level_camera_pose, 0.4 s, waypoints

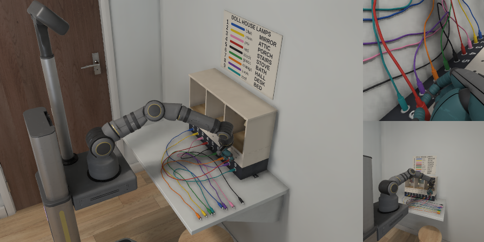R 231 1092 1362, 53 83 -15, -44 42 79, 2, tips 15 29 90, 15 48 91, 5 38 53. Base. Camera 1189, 0 54 84, 100 0 0
R558773591553583485456542579002t500500500i500500500m500500500 B500500500

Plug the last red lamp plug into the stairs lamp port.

R559773591551585486452542577000t501506497i501493496m500499501
